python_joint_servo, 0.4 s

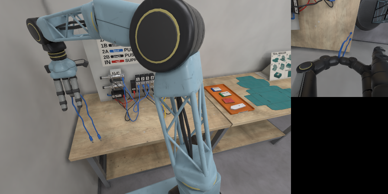R joints -13 20 31 83 -9 81 -137, 584 382 371, -3 0 -100, -100 -2 3, 0, tips 0 -12 159, 30 103 173, 0 8 161, -30 103 173. Torso joints 468. Base. Head -16 40. Camera 22 180 749, 74 -21 -64, -28 -96 0
arm.servo_j([-0.222, 0.347, 0.542, 1.445, -0.160, 1.419, -2.397])
arm.gripper.move(0.000)
arm.move_thumb(0.000, -0.012, 0.159)
arm.move_index(0.030, 0.103, 0.173)
arm.move_middle(0.000, 0.008, 0.161)
arm.move_ring(-0.030, 0.103, 0.173)
torso.move(0.468)
base.move(0.000, 0.000, 0.000)
head.move(-0.281, 0.698)

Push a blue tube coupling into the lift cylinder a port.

arm.servo_j([-0.229, 0.347, 0.547, 1.343, -0.162, 1.524, -2.399])
arm.move_thumb(0.000, 0.006, 0.146)
arm.move_index(0.030, 0.108, 0.170)
arm.move_middle(0.000, -0.021, 0.139)
arm.move_ring(-0.030, 0.108, 0.170)
